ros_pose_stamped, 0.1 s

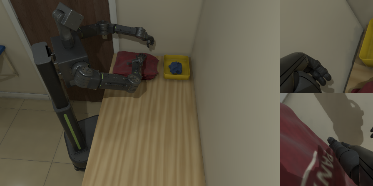R 569 129 55, 18 25 -95, 56 77 31, 25, tips 47 87 62, 22 120 82, 3 129 86, -14 122 82, -33 105 70. L 685 174 173, 8 4 -100, -90 -42 -8, 30, tips 12 -18 104, 18 -60 105, 3 -60 105, -10 -61 102, -23 -62 91. Base. Camera 0 -1111 1265, 27 59 -76, 91 -41 1
right_pose: {position: {x: 0.5693, y: 0.1289, z: 0.0550}, orientation: {x: 0.308, y: 0.938, z: 0.148, w: 0.047}}
right_gripper: {position: 0.0246}
right_thumb: {thumb_x: 0.0469, thumb_y: 0.0873, thumb_z: 0.0624}
right_index: {index_x: 0.0223, index_y: 0.1204, index_z: 0.0817}
right_middle: {middle_x: 0.0032, middle_y: 0.1286, middle_z: 0.0857}
right_ring: {ring_x: -0.0144, ring_y: 0.1219, ring_z: 0.0816}
right_little: {little_x: -0.0335, little_y: 0.1047, little_z: 0.0699}
left_pose: {position: {x: 0.6855, y: 0.1742, z: 0.1728}, orientation: {x: -0.842, y: 0.538, z: -0.022, w: 0.035}}
left_gripper: {position: 0.0295}
left_thumb: {thumb_x: 0.0124, thumb_y: -0.0183, thumb_z: 0.1044}
left_index: {index_x: 0.0175, index_y: -0.0604, index_z: 0.1051}
left_middle: {middle_x: 0.0033, middle_y: -0.0604, middle_z: 0.1053}
left_ring: {ring_x: -0.0105, ring_y: -0.0607, ring_z: 0.1021}
left_little: {little_x: -0.0231, little_y: -0.0624, little_z: 0.0915}
base: {forward: 0.0000, left: 0.0000, turn_left: 0.000}

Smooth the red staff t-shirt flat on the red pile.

right_pose: {position: {x: 0.5783, y: 0.1456, z: 0.0441}, orientation: {x: 0.314, y: 0.936, z: 0.149, w: 0.052}}
right_gripper: {position: 0.0249}
right_thumb: {thumb_x: 0.0470, thumb_y: 0.0870, thumb_z: 0.0622}
right_index: {index_x: 0.0229, index_y: 0.1209, index_z: 0.0812}
right_ring: {ring_x: -0.0149, ring_y: 0.1213, ring_z: 0.0825}
right_little: {little_x: -0.0336, little_y: 0.1047, little_z: 0.0703}
left_pose: {position: {x: 0.6854, y: 0.1739, z: 0.1729}, orientation: {x: -0.842, y: 0.538, z: -0.022, w: 0.036}}
left_gripper: {position: 0.0292}
left_thumb: {thumb_x: 0.0125, thumb_y: -0.0180, thumb_z: 0.1045}
left_index: {index_x: 0.0176, index_y: -0.0607, index_z: 0.1052}
left_middle: {middle_x: 0.0033, middle_y: -0.0603, middle_z: 0.1054}
left_ring: {ring_x: -0.0104, ring_y: -0.0602, ring_z: 0.1018}
left_little: {little_x: -0.0230, little_y: -0.0621, little_z: 0.0922}
